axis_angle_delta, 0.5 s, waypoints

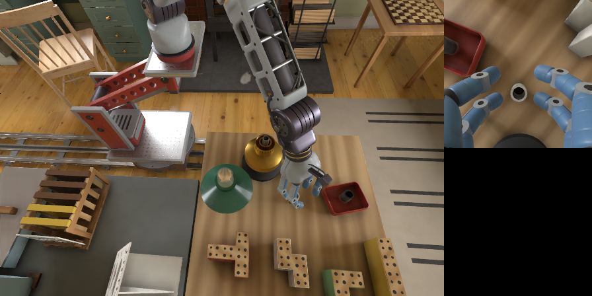R 734 -594 92, 25 -32 -92, -79 -61 0, 38, tips 18 -27 146, 18 27 146, -18 27 146, -18 -27 147. Base. Camera 567 -815 702, -9 51 -86, 100 7 -6

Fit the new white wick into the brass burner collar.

position: 0.0 0.0 -3.7; gripper: 3.4; thumb: 0.0 0.3 0.0; index: 0.0 -0.3 0.0; middle: 0.0 -0.3 0.0; ring: 0.0 0.3 0.0
base: 0.0 0.0 0.0
